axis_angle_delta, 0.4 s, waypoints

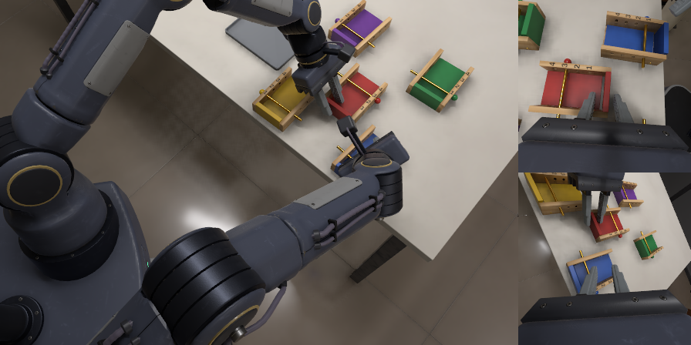R 619 228 903, 27 61 -75, 83 25 50, 26. L 589 382 828, 32 -40 -86, -77 -64 0, 33. Camera 380 -94 1639, 3 39 -92, 99 -15 -3

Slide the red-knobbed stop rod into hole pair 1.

right position: 0.0 0.0 0.0
left position: 0.0 0.0 0.0; rotation: 0.83 -0.50 0.25 0.1; gripper: 0.0
